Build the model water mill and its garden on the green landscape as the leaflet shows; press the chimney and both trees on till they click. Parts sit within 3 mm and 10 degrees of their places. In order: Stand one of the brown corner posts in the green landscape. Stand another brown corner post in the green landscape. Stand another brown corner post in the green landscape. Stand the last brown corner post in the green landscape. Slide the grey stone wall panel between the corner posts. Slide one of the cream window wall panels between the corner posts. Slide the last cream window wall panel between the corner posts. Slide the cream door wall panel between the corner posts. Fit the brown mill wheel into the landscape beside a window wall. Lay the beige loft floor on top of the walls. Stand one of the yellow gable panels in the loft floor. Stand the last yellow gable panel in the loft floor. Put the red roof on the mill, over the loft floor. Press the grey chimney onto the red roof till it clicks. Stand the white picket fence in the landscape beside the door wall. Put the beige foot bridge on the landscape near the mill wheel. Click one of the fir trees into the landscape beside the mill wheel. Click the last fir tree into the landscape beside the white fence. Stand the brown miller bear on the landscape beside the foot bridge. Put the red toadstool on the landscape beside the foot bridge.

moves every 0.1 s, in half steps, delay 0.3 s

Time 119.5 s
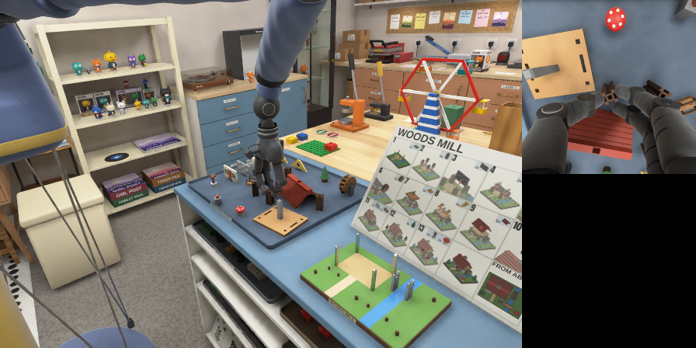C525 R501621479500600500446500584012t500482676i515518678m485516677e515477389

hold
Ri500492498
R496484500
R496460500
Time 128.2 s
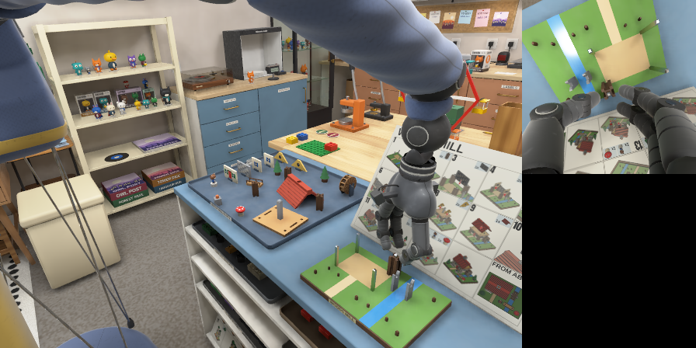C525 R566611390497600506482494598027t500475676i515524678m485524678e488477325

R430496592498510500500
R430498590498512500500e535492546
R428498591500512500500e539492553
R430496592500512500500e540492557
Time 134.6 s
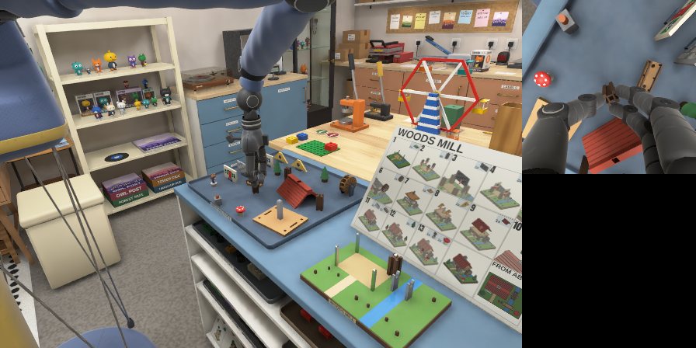C525 R489616493500600500527500596008t500483676i515518678m485510676e516479402

R557462420500490500500e481480397
R562476416500488502500e477496396
R562490412500488502500e474504402
R562496414500486500500
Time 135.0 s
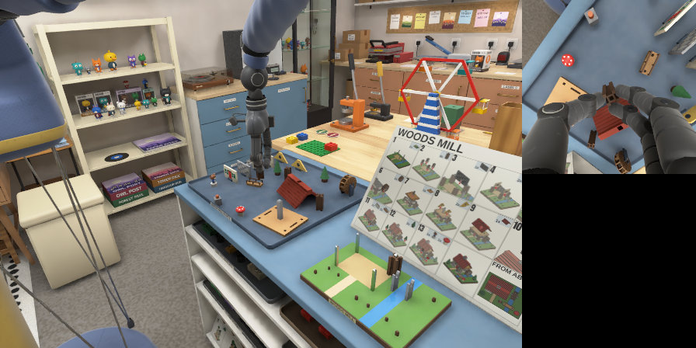C525 R496601484500600501521499598008t500483676i515518678m485510676e515471387

R562500414500486498500
R562502412500486500500
R562498414500488500500
R562498414500488500500
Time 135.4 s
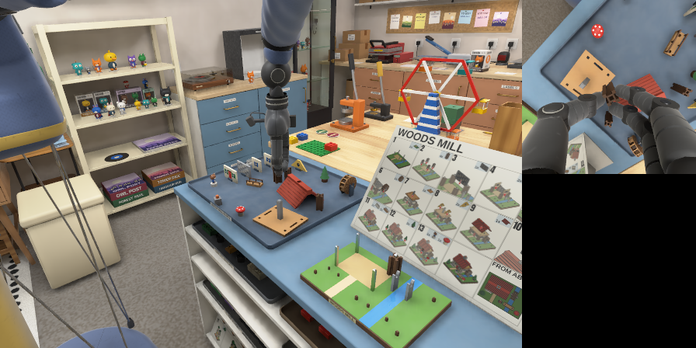C525 R510597466499600502512498599008t500483676i515518678m485510676e509469365

R562498414502486500500
R562498414502486500500
R562498414500488498500
R562498414500488498500
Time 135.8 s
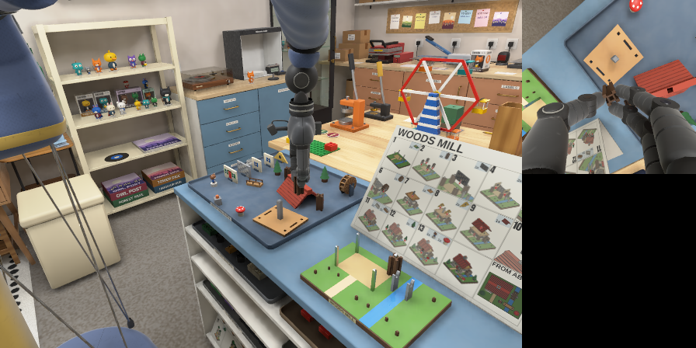C525 R523598447498600503502497600008t500483676i515518678m485510676e501472347

R562500414500488500500
R562500414500490500500
R557502422500492500500
R551506433500494498500
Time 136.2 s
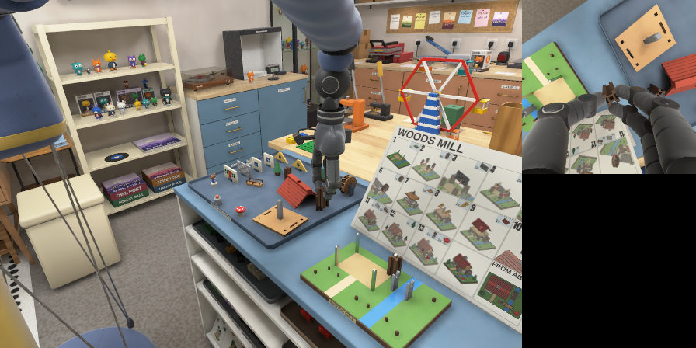C525 R535598431498600504493496600008t500483676i515518678m485510676e494474333

R531516456500496498500
R511524479
R500516496
Rt500505499i500491497
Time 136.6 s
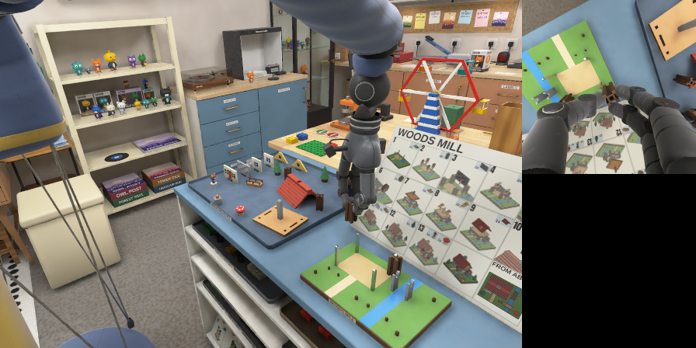C525 R549598414497600504486495599008t500483676i515518678m485510676e489475326

R496498502
hold
R496500500
R496502500500502500500
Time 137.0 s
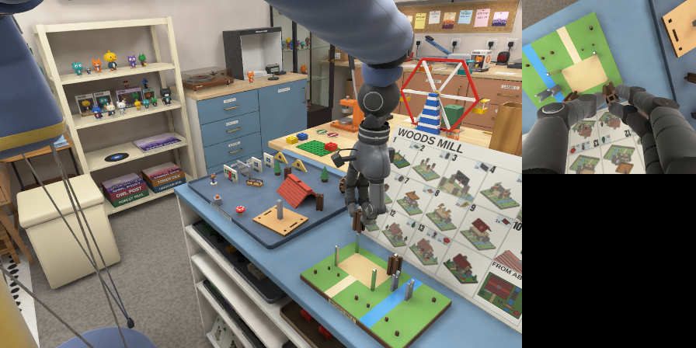C525 R552602409497600504485495599008t500483676i515518678m485510676e489475326

R496506500502506498500
R494508500
R494508500
R496508502
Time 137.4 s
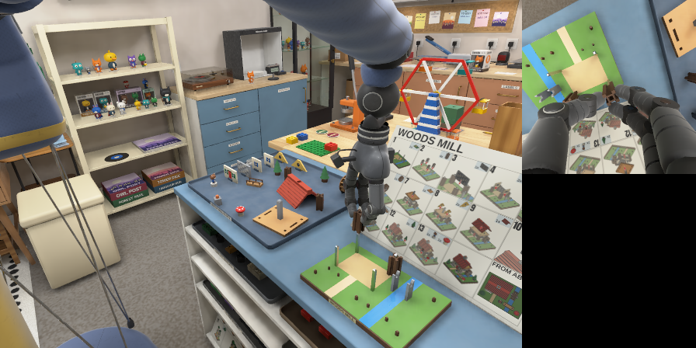C525 R552602409498600504486495599008t500483676i515518678m485510676e489475326

R498510502
R496510500
R496510500
R496510500
